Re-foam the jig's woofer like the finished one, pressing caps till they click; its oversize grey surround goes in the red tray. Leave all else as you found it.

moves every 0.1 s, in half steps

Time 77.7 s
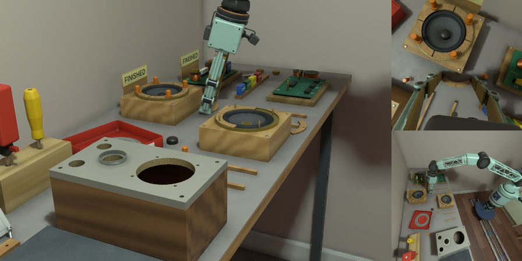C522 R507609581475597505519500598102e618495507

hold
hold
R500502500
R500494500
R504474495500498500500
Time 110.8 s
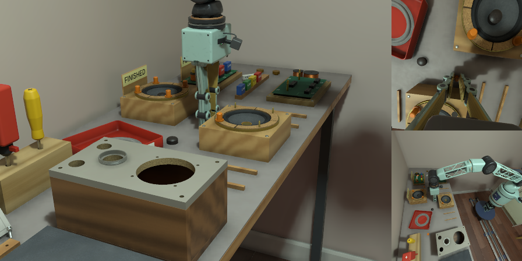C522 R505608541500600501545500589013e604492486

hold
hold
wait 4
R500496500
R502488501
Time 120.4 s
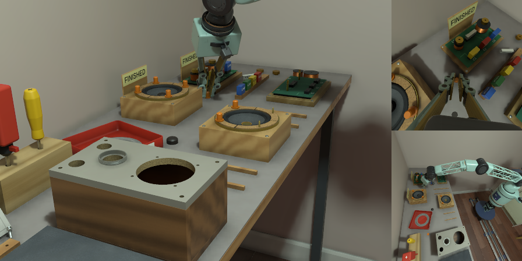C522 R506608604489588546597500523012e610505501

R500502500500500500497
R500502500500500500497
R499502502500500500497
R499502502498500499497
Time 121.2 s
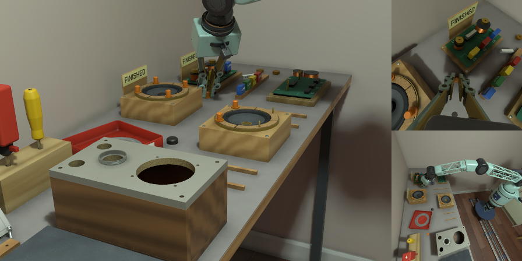C522 R506608604489588546597500523012e610505500

hold
R501496498
R504488495
R509472482
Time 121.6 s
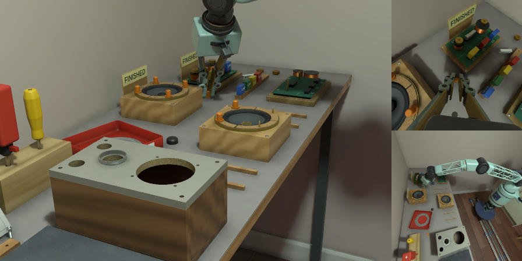C522 R507606604489588547597500523012e610503500

R516462462
R526458442
R533458430
R539460419
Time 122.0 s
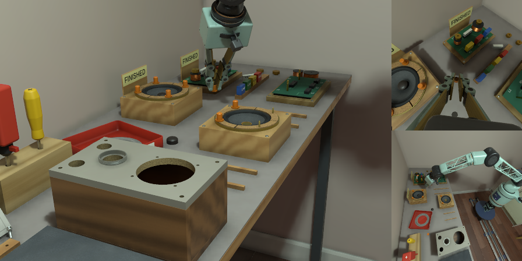C522 R512597590487587548597501524012e613479493

R542464411
R544468408
R544470408
R544472408
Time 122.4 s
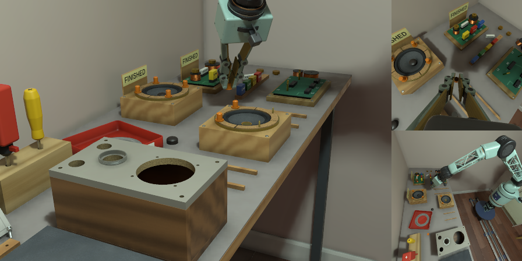C522 R522590570487587548597501524012e618456481

R543474407
R543474407
R543476407
R544478408
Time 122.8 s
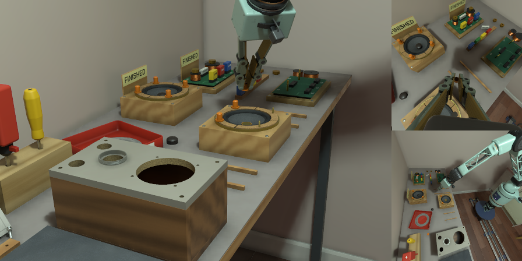C522 R531585549487587547597501524012e624440469

R544480408
R543484407
R542490409
R536502422
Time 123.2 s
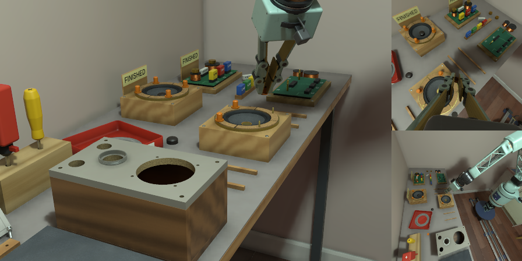C522 R540582529487587547597501524012e629427458

R529510439
R516518462
R506516482
R501512496
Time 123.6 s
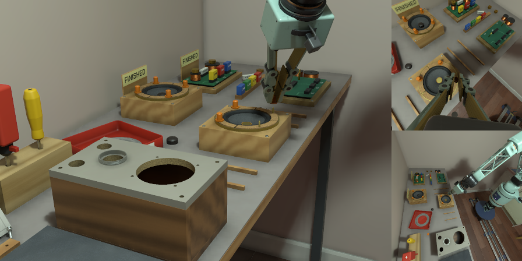C522 R544585522489588547597500523012e629425453

hold
hold
R499502502
R500504500
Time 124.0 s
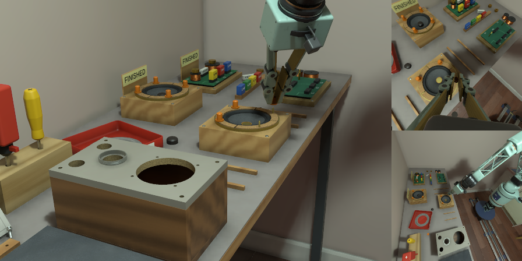C522 R544585522489588546597500523012e629426453

R500510500500500503500
R500514500
R500518500
R500522500
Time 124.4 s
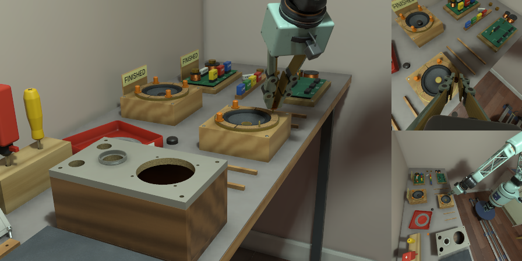C522 R544588522489588547597501523012e628427454

R499526502
R499528502
R498526503
R496536505
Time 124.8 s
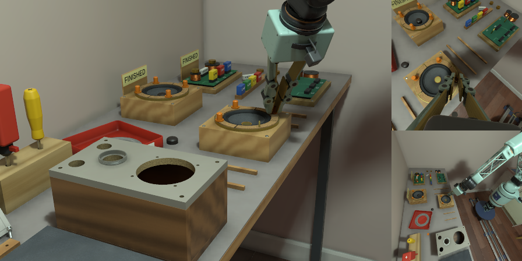C522 R544591522489588546597501523012e626429454

R498540506
R498544506
hold
hold
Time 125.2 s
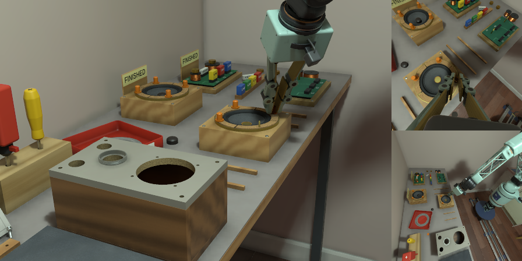C522 R544591522489588546597500523012e626429454

R498540506
R498532506
R498522503
R499510502
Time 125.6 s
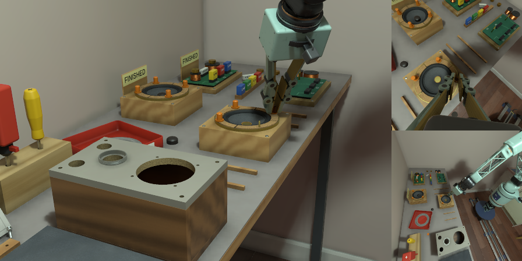C522 R544591522489589545597501523012e626429455

R500504500
R498498499500500497514
hold
hold
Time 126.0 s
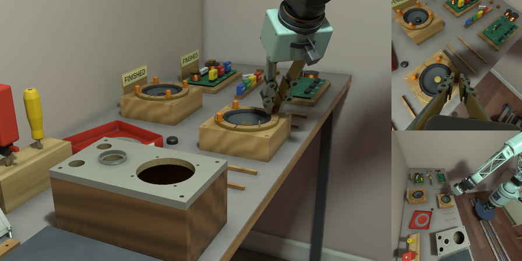C522 R544591521489588546597500523022e626429454

hold
R499498502
R500492500
R498484499500498500500
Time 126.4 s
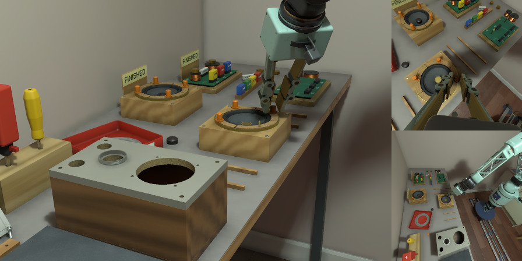C522 R544590521489588546597500523026e627428454

R489470494498494499500
R474460488497488498500
R454460478495480494503
R439468469493474492500
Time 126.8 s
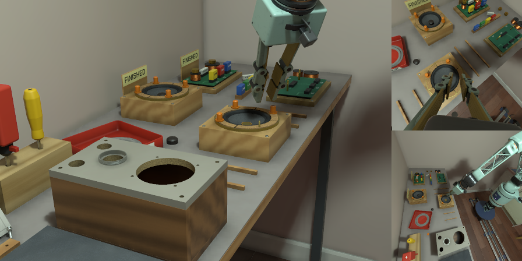C522 R536582518486590542594498534029e629425452

R425482463493470492500
R419492461494468495500
R413500459494468495500
R414502458494466498500
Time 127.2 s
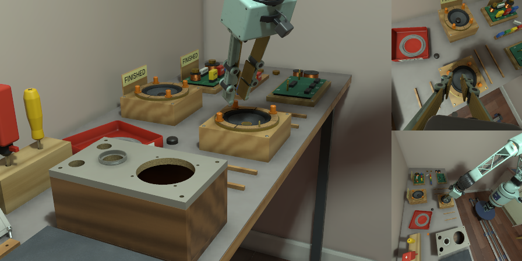C522 R518580509483592534583495555029e624430450

R414506458494466498500
R415508460496466499500
R413512459494466501500
R413514459494466501500
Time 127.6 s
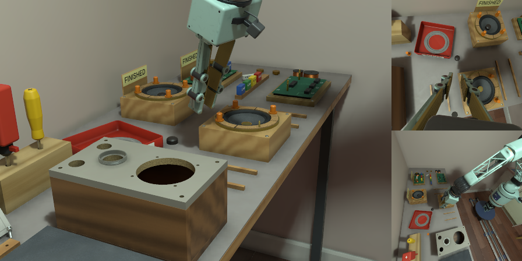C522 R499582500478594526567495574029e615440449

R416514459496466502500
R416516459496466505500
R415516460496466505500
R415518460496466505500
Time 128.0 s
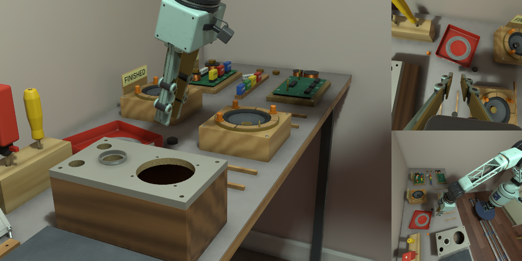C522 R481585491474595517546497589029e607452448

R416522459496466505500
R415522460497466508500
R413524462498466509500
R416524462498466509500
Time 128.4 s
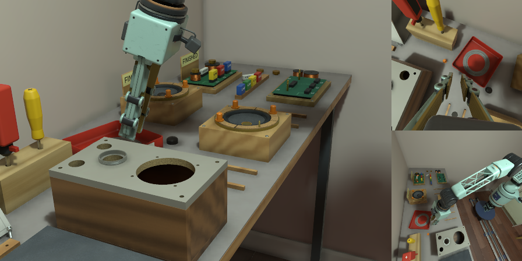C522 R462589482469595508522499598029e598468447

R417528460498466509500
R419534464498468509500
R431538468499472512500
R447538477499478512500
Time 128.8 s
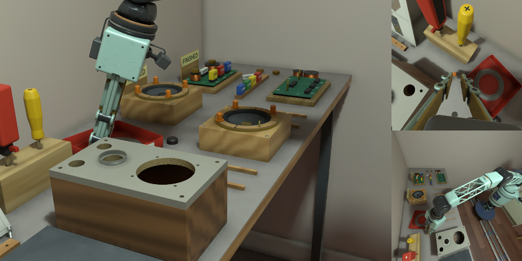C522 R447596474465594500499500600029e589490447

R467528487498486509500
R482520497501492506500
R494510501
hold
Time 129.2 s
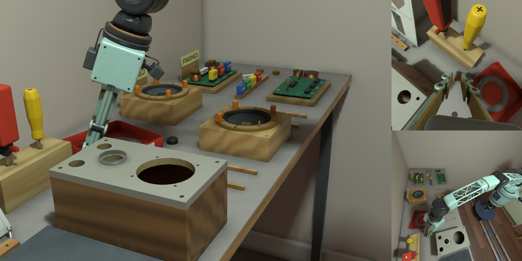C522 R444599473463593498494499600029e588498447

R499502502
hold
hold
R500506500
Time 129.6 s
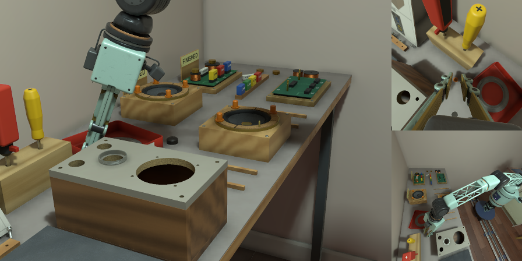C522 R443599473462593498494499600029e588497447

R500512500497500500500
R500524500
R500530500
R498530499
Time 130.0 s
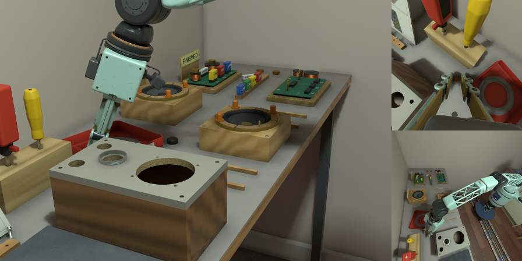C522 R443605473462593497494501600029e587500448

R498524499
R500516500
R500508500
R500504500
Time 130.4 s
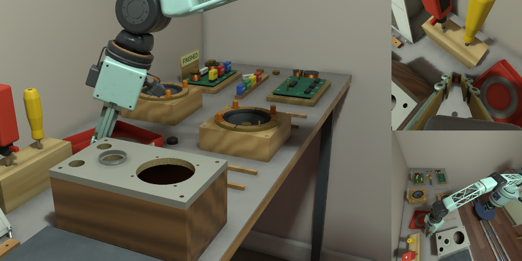C522 R443608473462592497494501600029e587502448

hold
R500500500500502500480
hold
hold
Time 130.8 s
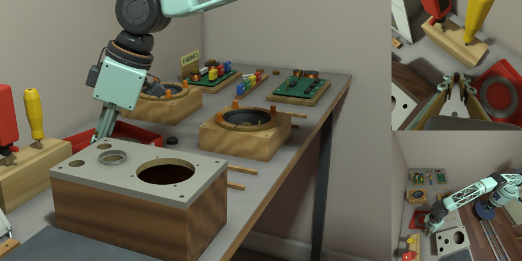C522 R443608473462592497495501600013e587502448

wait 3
R500502500500500500497
R500502500500500500497
R500502500500500500497
R500502500500498500505
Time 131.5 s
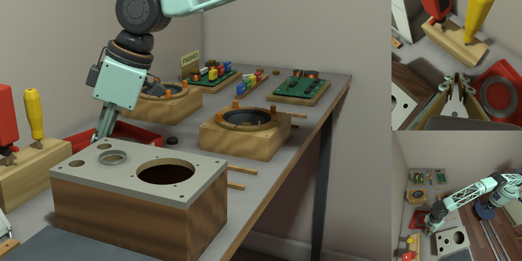C522 R443608473462592498495500600012e587501447

hold
R500502500498500499500
hold
hold
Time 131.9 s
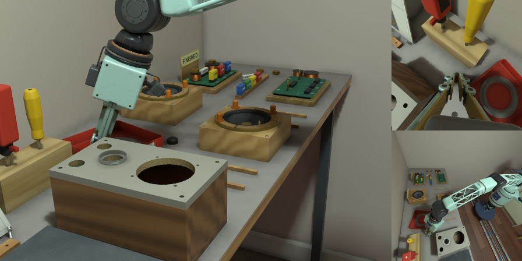C522 R443608473463593497494501600012e587502448

R500496500
R503488500
R510466503
R522448507
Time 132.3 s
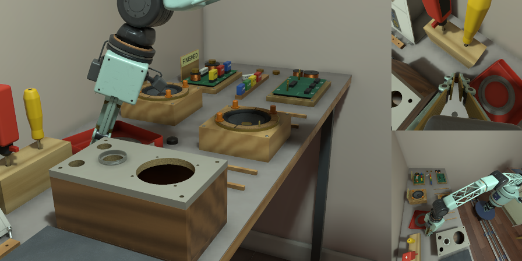C522 R445603473462592497494501600012e588498448

R542434514
R560436520
R576442525
R587452528
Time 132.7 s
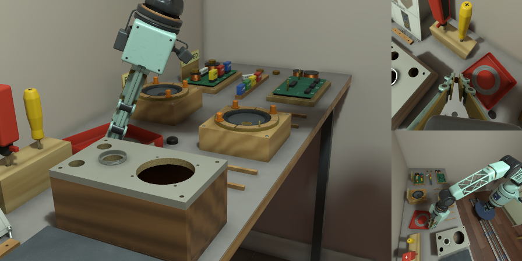C522 R459590478460592497494500600012e597473450

R591464529
R593470530
R594474531
R596478532
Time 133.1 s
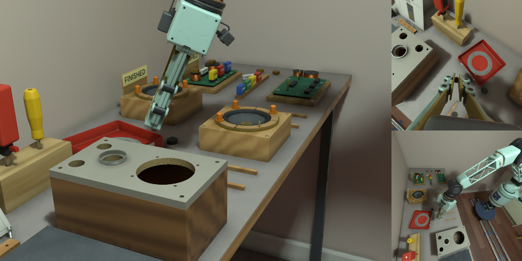C522 R479584484460592497495500600012e609451453

R597482531
R597484531
R595488530
R596492532
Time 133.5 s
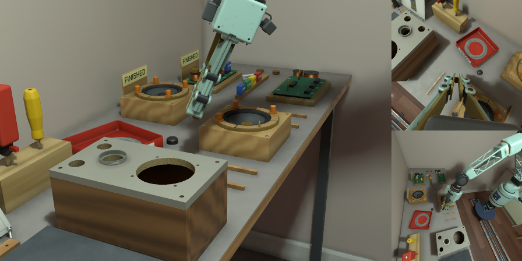C522 R501581491460592497495500600012e622435457

R596494532
R599496532
R594504531
R590510530498500496500
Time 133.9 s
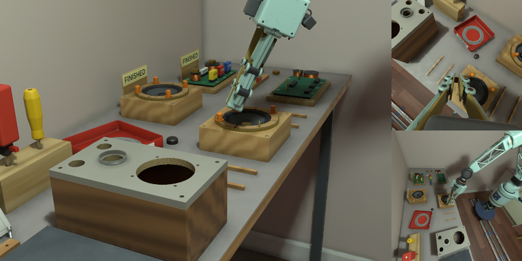C522 R522580497461592497495501600012e633424461

R575520524
R558522519
R532524511
R512518507
